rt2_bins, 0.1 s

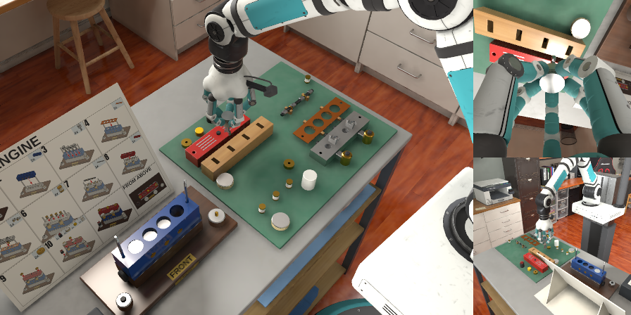R 613 115 182, 1 0 -100, 51 86 1, 25, tips 0 -20 146, 19 -6 147, 12 16 146, -12 16 146, -19 -7 146. Base. Camera 43 588 951, 47 -41 -78, -65 -76 1

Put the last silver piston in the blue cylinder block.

0 123 140 144 129 128 130 239 128 128 128 128 128 128 128 128 128 128 128 128 128 128 128 128 128 128
